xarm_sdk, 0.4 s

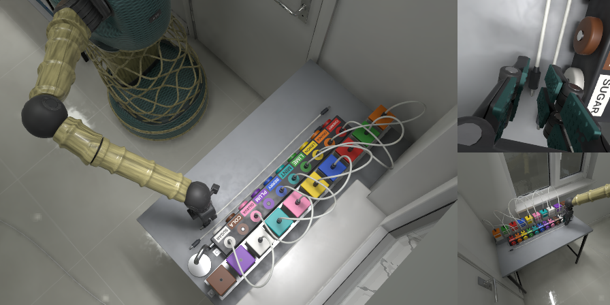R 837 -411 70, 10 -1 -99, 97 -21 10, 22. Base. Camera 1115 -548 1630, -23 22 -95, 74 67 -2
arm.set_servo_cartesian([837.4, -410.7, 69.6, 174.3, -0.7, 78.1])
arm.set_gripper_position(167)
base.move(0.0, 0.0, 0.0)

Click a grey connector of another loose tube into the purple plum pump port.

arm.set_servo_cartesian([836.4, -411.6, 60.3, 176.9, -0.5, 86.3])
